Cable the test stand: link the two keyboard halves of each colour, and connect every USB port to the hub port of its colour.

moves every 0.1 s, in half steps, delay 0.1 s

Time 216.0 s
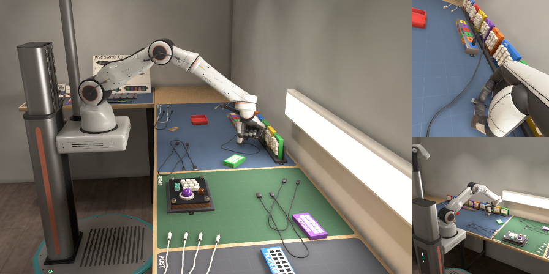C521 R543666664484598509550500586000t525553654i526581656m509562595r485558585l469557577e452551638

Rt501505498i501494497m500501497r500501497l501501498
Rt501507497i501493497m500501497r500501497l500501498
Rm500501497r500501497l500501498
R498496500l500501498
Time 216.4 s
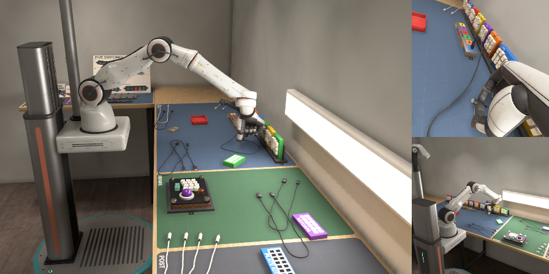C521 R543663664484598509550500587000t525553654i526581656m509563593r486559583l469558575e451550638

R491482507m500500498r500502498
R482466516
R470450536499498492500t500508496i501492496m500500499l501500499
R459446558498494482500t501510496i502491495r500500499
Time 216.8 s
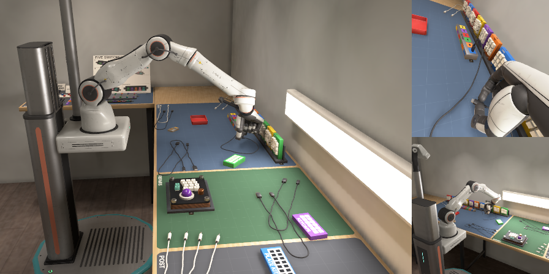C521 R542660666484598509550500586000t525553654i526580657m509564590r486561580l469559573e449547639

R453446576495492474500t501511495i502490494
R454448584494492470500t501512495i502489494
R459452588496490470500t501512494i502488493l500500501
R461458592496490470500t502513493r499500500
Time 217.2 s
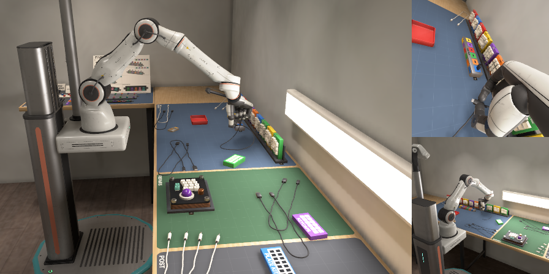C521 R534648681502600506545494589000t525553655i526581657m509564590r486561580l469559572e435529646

R465462595496490470500t502514493i503487493
R470462596496490470500t501511495i502490495l501500500
R474466596496492470500t501512494i502489494l501500499
R478468597496492470500t501513494i502487493
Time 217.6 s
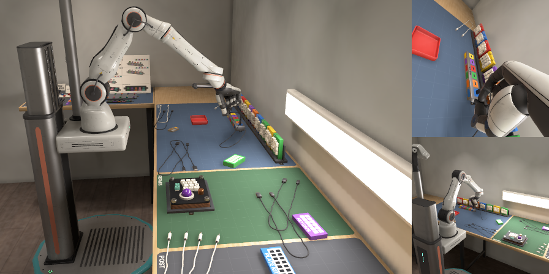C521 R528640702524597503536488592000t525554654i527581657m509564590r485561580l469559573e421520654

R482470599496490470500t501511495i502489494m500500499r500501499
R486472600496490470500t501513494i502487493
R490476594498492470500t501514493i502486492
R493480588499492472500t502516492i503484491
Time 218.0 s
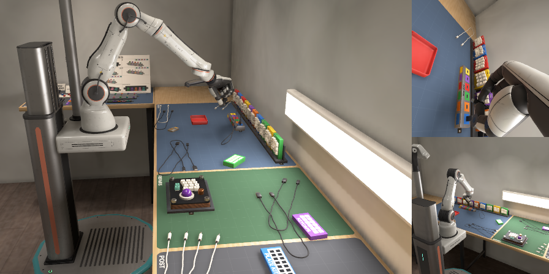C521 R526633724545589501528485595000t525554655i526581657m509564589r485561579l469559572e414516661

R498482581499492474500
R501484576497492476500
R503484574497492476500
R506484580499492474500
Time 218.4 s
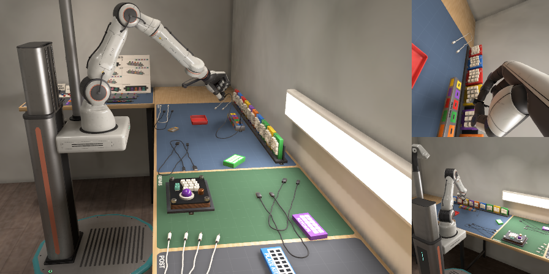C521 R526629742561580501519484597000t526554655i528580657m509564589r485562579l469559572e412517667

R511486587499492472500
R514488593498492470500
R518488598498492468500
R522490598496492466500
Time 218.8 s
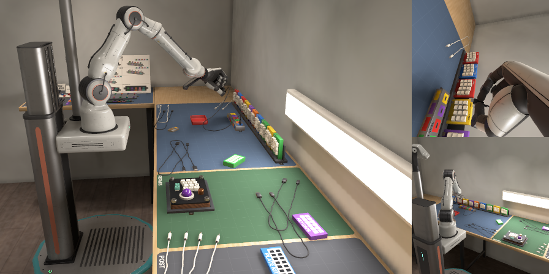C521 R528627762574567503510484598000t526554655i528580657m509564589r485562579l469559572e415521676

R527492599496490466500
R529494599498490468500
R534496598498490470500
R536500596498492470500
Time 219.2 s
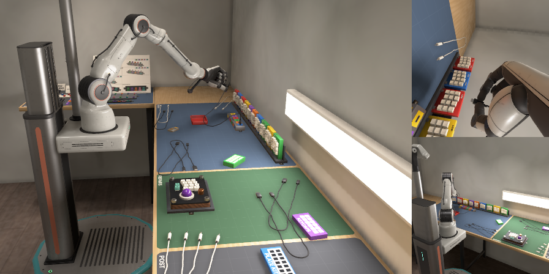C521 R534625784587549506501487599000t526554655i528580657m509564589r485562579l469559572e420531689

R540504596498490468500
R544508593498490468500
R549512589498490470500
R551516582499492474500
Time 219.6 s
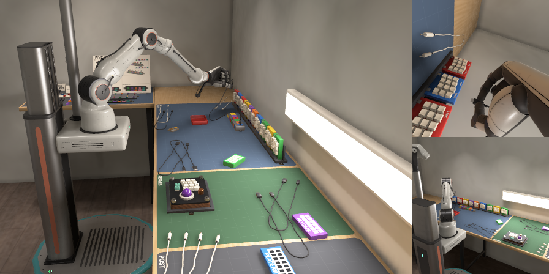C521 R543626806595530510492491599000t526554655i528580657m509564589r485562579l469559572e426547702

R544518563502494482500
R536518546
R528516527
R520514512
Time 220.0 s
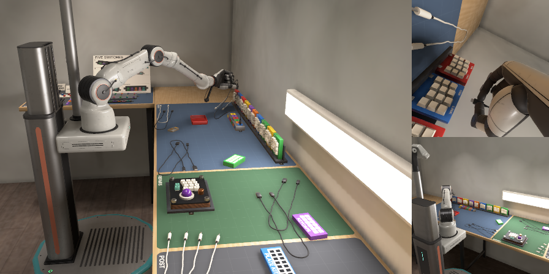C521 R552630821597519512489494599000t526554655i528580657m509564589r485562579l469559572e432568710

R512506502
R506498497502498498500t501515492i501485492
Rt500510495i500490495r500500499
R500496496t500507496i500492496
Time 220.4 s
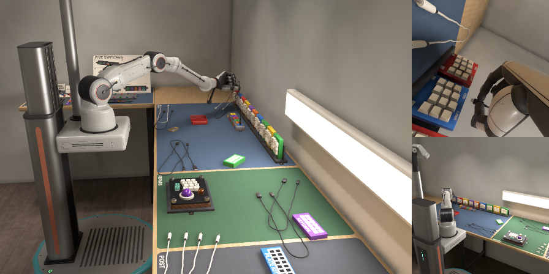C521 R555633823597518513488493599000t526554655i528580657m509564589r485562579l469559572e434574711

Ri500492496
hold
hold
R499494494
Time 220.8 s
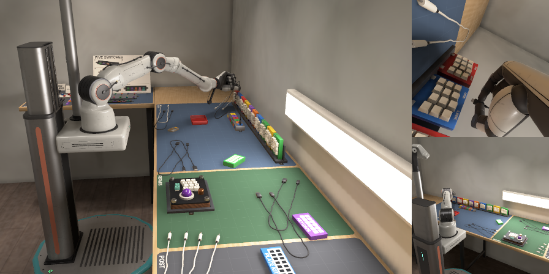C521 R555633823597518514487493599000t525553655i526580657m509564589r486561579l469559572e434574711

hold
R498496496
hold
R498498498
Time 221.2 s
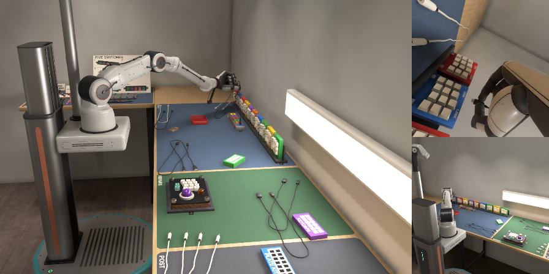C521 R555632823597518514487493599000t525553655i526580657m509564589r486561579l469559572e434574711

hold
R498502498498500500500
R498512498493498505500
R500518500489498505500
R500512498494498503500t501509496
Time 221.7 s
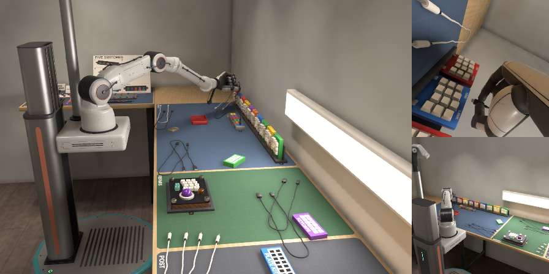C521 R555634823597520514487495599000t525553655i526580657m509564589r486561579l469559572e434574711

R498508498t501510495i502490495
R500500498t500508496i501492496
R502498498
hold
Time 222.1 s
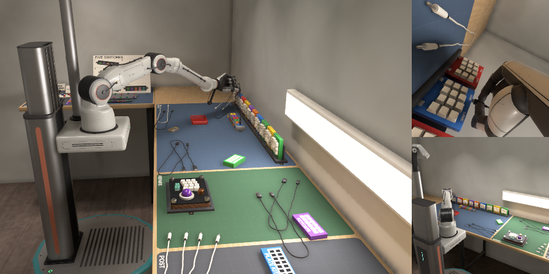C521 R555636823597521514486498599000t525553655i526580657m509564589r486561579l469559572e434576711

R500498498500502500500
R498498498500506500500
R496500499
R496500497500494500500
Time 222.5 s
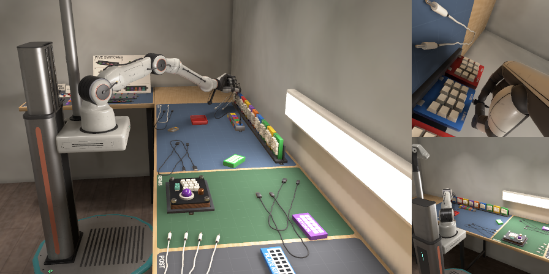C521 R556637823597521512488498599000t524554655i526580657m509564589r486561579l469559572e434577711

R498500496500486500500t502508497
R500500496500494500500t502510496i502490495
R500502498500504500500t502511495i502489494
R498502498500506500500t502513493i502487493
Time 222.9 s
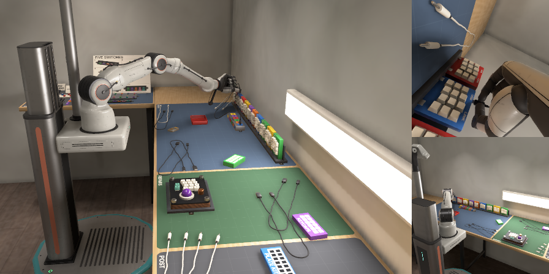C521 R555637823596521516484498599000t524554655i526580657m509564589r486561579l469559572e435576710

Rt503514492i503486492
Rt503516492i503484491
hold
Rt503517492
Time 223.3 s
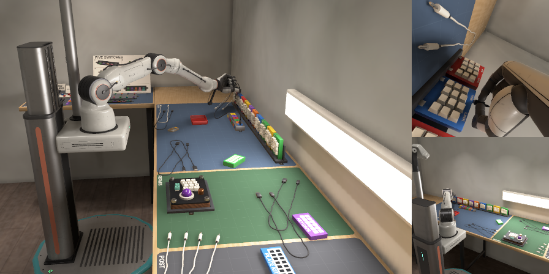C521 R555637823597521514486498599000t524554655i526580657m509564589r486561579l469559572e434577711

hold
R498496498
R498492498
R498490498t503514492i503485492
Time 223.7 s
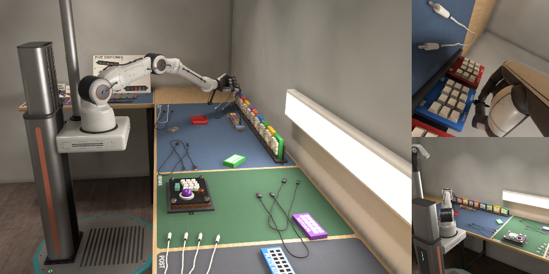C521 R555637823597521514486498599000t524554655i526581657m509564589r486561579l469559572e434577711

Rt502510495i502489495l500501500
Rt502507496i502492496
hold
Rl501500500
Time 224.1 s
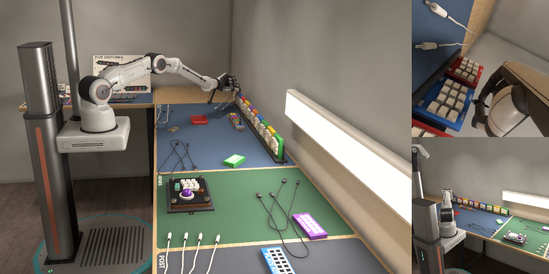C521 R555636823597522514486498599000t524554655i526580657m509564589r486561579l468560572e434576711

R498494496502500502500i501492496
R495494495505500509500
R495494495507498511500
R497496494507498507500
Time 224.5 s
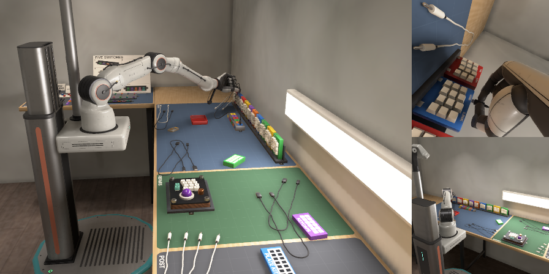C521 R555636823596524514486496599000t525554655i526580657m509564589r486561579l469560572e434575711

R498504496
R500502498
hold
R502498498
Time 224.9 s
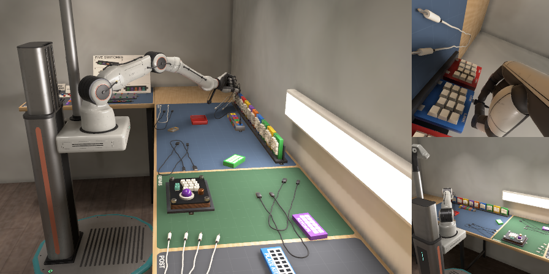C521 R555637823595527516486493599000t525553655i526580657m509564589r486561579l469560572e435574710

R502500498500502500500t501508496
R500500498500506500500
R498500498500506500500t502510495i502491495
R498502496500496500500t502512494i502489494
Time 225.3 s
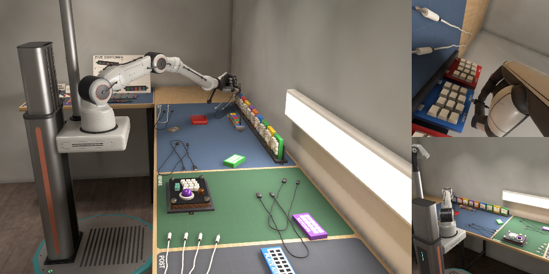C521 R555637823595527514488493599000t525554655i526580657m509564589r486561579l469560572e434575711

R498502496500486500500t502514493i502487493
R500502496500492500500t503515492i503486492
R500504496500504500500t503517491i503484491
R496504499
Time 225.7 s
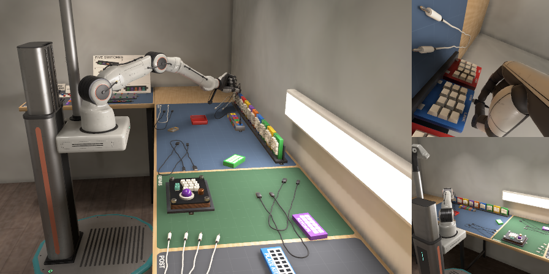C521 R555637823595527518483493598000t524554655i526580657m509564589r486561579l469560572e435575709

hold
hold
R498504498494500501500
R498506498490500503500
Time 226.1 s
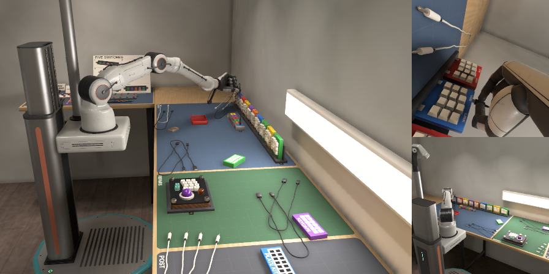C521 R555637823595527516486492599000t524554655i526580657m509564589r486561579l469560572e435575710

R498508498
R498510496
hold
hold
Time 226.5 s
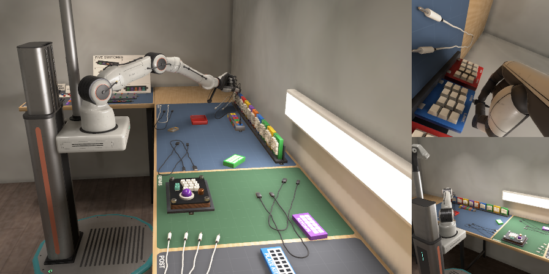C521 R555637823595528515486496599000t524554655i526580657m509564589r486561579l469560572e435576710

R497510494504500498500
R497510494508500497500t505519490i504482490
R497512494i504481489
R497514494t505520489
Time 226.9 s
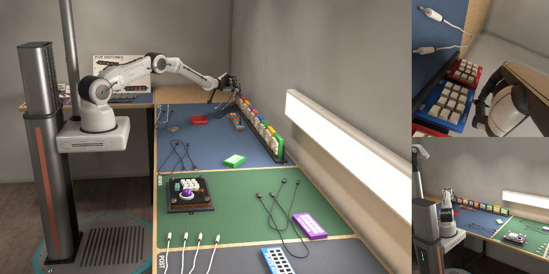C521 R555637823595526516486493599000t523554655i526580657m509564589r486561579l469560572e435576710

hold
hold
R498502496
R496490497
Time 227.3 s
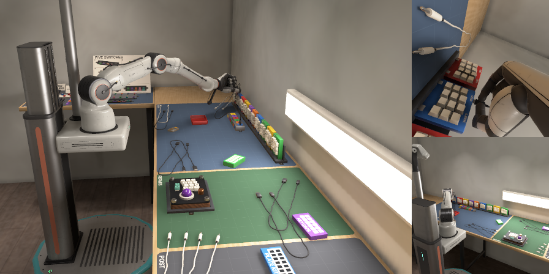C521 R555637823595526516486493599000t523555655i526580657m509564589r486561579l469560572e435576710

R498488496
hold
Rt504516492i503485492
Rt504512494i502489494m500501499r500501499l500500499
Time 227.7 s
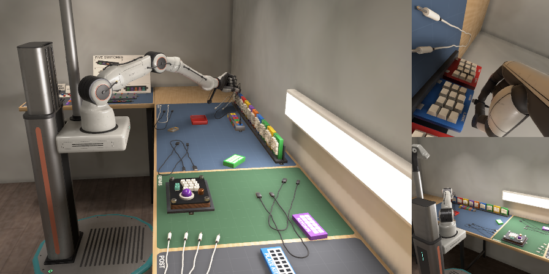C521 R555636823595527516486493599000t524554655i526580657m509564589r486561579l469560572e435574710

Rt503509495i501492495
Rl501500500
Ri502492496m500500501
hold
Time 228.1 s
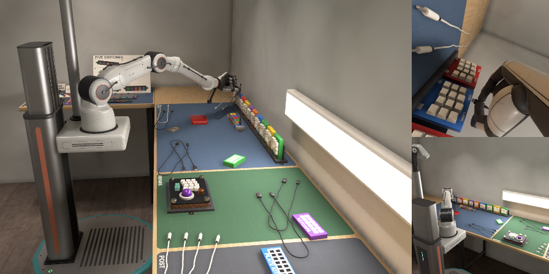C521 R555636823595527516486493599000t526554655i526579655m509565588r486562578l468560571e435574710

Rt501510495i501493498r500499501l501500501
hold
hold
hold
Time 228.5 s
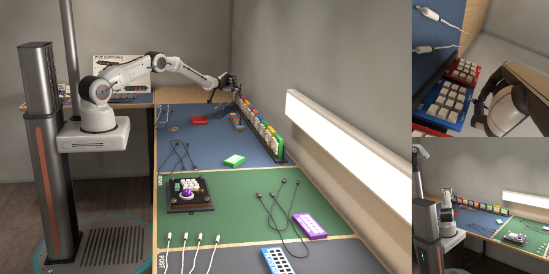C521 R555636823595527516486493599000t526554656i526578656m509565589r486561579l469560572e435574710

R498488498
R496478497
R485470496
R477472495
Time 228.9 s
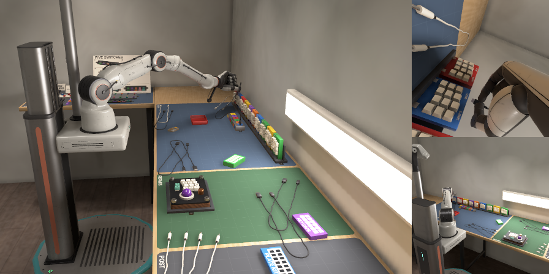C521 R555634822595527516486493599000t526554656i526578656m509565589r486561579l469560572e434573710

R483478496t501512493m500499500
Rt501511493
R500500496500502500500t501511494i501494498
R498498498
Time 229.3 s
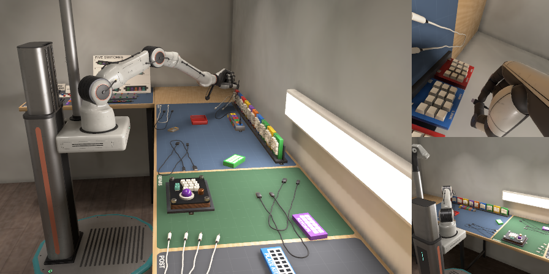C521 R552631822595527516486493599000t526554656i526578656m509564589r486561579l469560572e433568709

hold
hold
hold
R500496496
R499496494 B500502500
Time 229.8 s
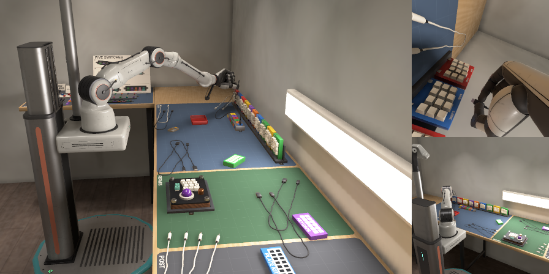C521 R552631822595526515486493599000t526554656i526579656m509564589r486561579l469560572e433568709

R499496490 B500503500
R499498490 B500504500
R500496486 B500505500
R500494486 B500506500
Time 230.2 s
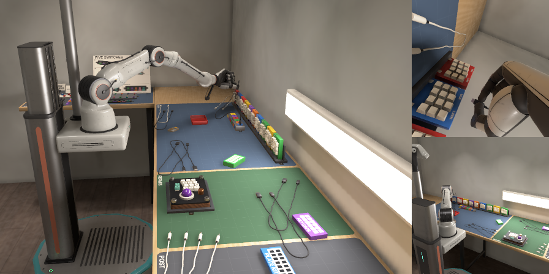C521 R552631822595526515486493599000t526554656i526579656m509564589r486561579l469560572e433567710

R500496484 B500508500
R501500480 B500509500
R501498480 B500509500
R501496478 B500510500
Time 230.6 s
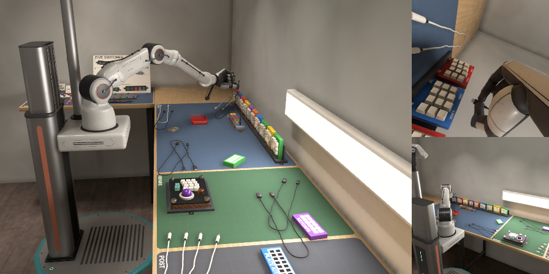C521 R552631822595526515486493599000t526554656i526579656m509564589r486561579l469560572e433564712

R501494476 B500511500
R501498474 B500512500
R502498471 B500513501
R504496469 B500514500
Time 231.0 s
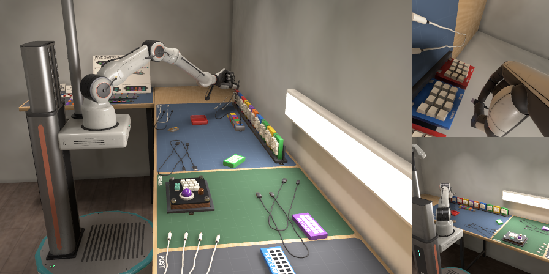C521 R552631822595526515486493599000t526554656i526579656m509564589r486561579l469560572e432561714

R502498469t501511493i501495498 B500515500
R502496468 B500515500
R502496469t501512492i501494497 B500515500
R504498465t501511493i501494498 B499516500
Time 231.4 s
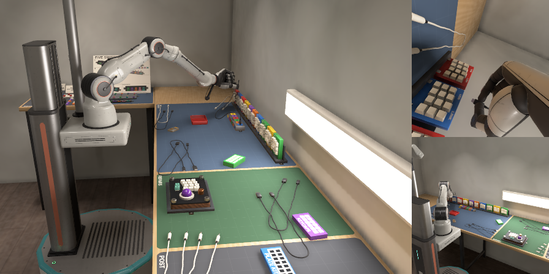C521 R552631822595526516486493599000t526554655i526579656m509564589r486561579l469560572e432557718

R504496465 B499516500
R502498466 B500516500
R504498465 B500517500
R504496465i501494498 B500517500
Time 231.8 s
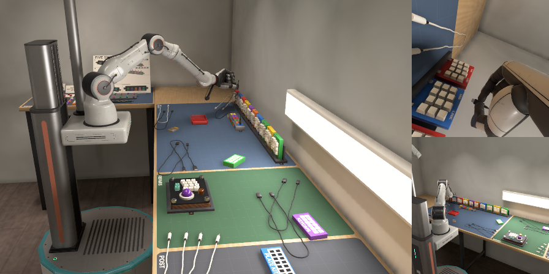C521 R552631822595526516486493599000t526554655i526579656m509564589r486561579l469560572e431554721

R502496464 B500517500
R503496463 B500517501
R506498465 B500517500
R504498465 B500517500
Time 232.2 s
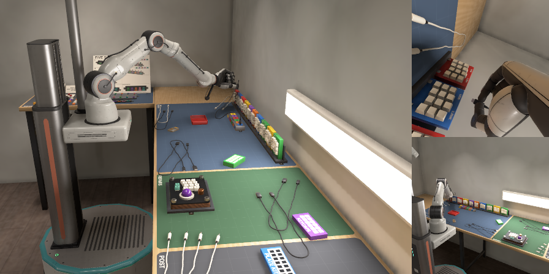C521 R552630822595526516486493599000t526554655i526579656m509564589r486561579l469560572e431550725

R502498468 B500516500
R502496466 B500516500
R504498465 B500516500
R502498469 B500515500
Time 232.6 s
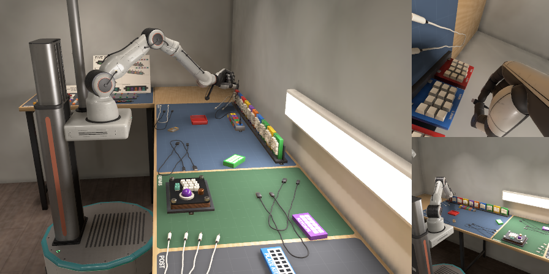C521 R552630822595526515486493599000t526554655i526579656m509564589r486561579l469560572e430547729

R502496469 B500515500
R502496469 B500514500
R503498471 B500513500
R501498474 B500512500
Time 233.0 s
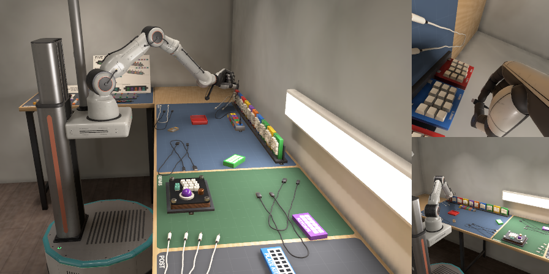C521 R552630822595526516486493599000t526554655i526579656m509564589r486561579l469560572e430545733

R503496475 B500512500
R503496477 B500511500
R502498480 B500510500
R500498480 B500509500
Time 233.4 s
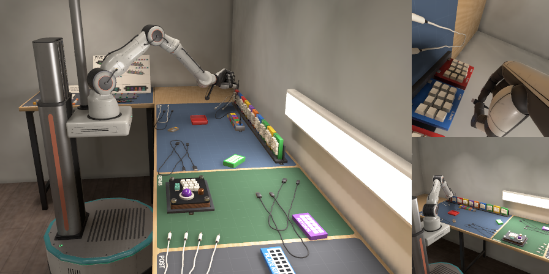C521 R552631823595527515486493599000t526554655i526579656m509564589r486561579l469560572e430544735

R500496482 B500508500
R500498484 B500507500
R501498488t501512493i501495499 B500505500
R501498490 B500504500
